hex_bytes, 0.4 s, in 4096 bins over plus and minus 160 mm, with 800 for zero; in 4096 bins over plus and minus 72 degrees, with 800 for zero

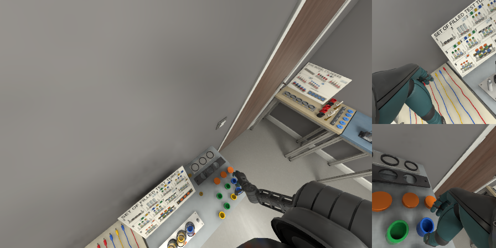R 370 1003 170, 0 100 0, 5 0 100, 49, tips 15 15 125, 24 79 126, 6 79 125, -10 40 66. L -247 814 -354, 0 100 0, 59 0 -81, 96, tips 15 12 123, 21 -106 124, 4 -106 125, -13 -107 122. Base. Camera 1057, 0 83 56, 100 0 0

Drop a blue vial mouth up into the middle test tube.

8037FB8F48008008007D7800800800800800800800800800800800800800800800800800800000800800800800800800800800800800800800800800800
